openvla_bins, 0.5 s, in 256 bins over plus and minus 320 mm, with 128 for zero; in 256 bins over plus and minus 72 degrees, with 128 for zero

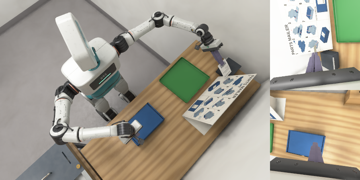R 14 265 1010, 25 32 91, -69 72 -6, 0. L 568 -176 1106, 61 73 30, -34 -10 94, 0. Base. Camera 1212, -8 -35 -93

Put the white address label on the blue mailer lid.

128 128 128 128 128 128 1 73 160 118 136 121 131 1 128 128 128
